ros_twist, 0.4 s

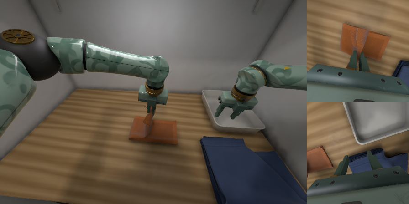R 540 -289 934, 9 0 -100, -10 -99 -1, 55. L 533 46 946, 8 11 -99, -2 -99 -12, 8. Base. Head 5 41. Camera 180 7 1308, 75 6 -66, 8 -100 0

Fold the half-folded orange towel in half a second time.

right_twist: {linear: {x: 0.000, y: 0.000, z: 0.000}, angular: {x: 0.00, y: 0.00, z: 0.00}}
right_gripper: {position: 0.055}
left_twist: {linear: {x: -0.004, y: -0.087, z: -0.073}, angular: {x: 0.19, y: 0.00, z: 0.00}}
left_gripper: {position: 0.004}
cmd_vel: {linear: {x: 0.000, y: 0.000}, angular: {z: 0.000}}
head: {pan: 0.00, tilt: 0.00}
